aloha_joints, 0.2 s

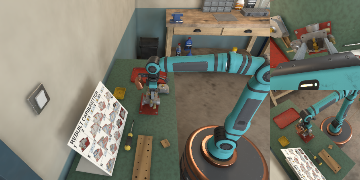R joints -8 -6 106 0 80 -8, 587 74 116, 0 0 -100, -27 96 0, 62. Camera 338 846 871, 33 -67 -66, -91 -41 -4
[-0.141, -0.107, 1.858, 0.000, 1.391, -0.137, 0.56]

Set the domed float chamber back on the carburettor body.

[-0.087, -0.122, 1.808, 0.000, 1.457, 0.073, 0.56]
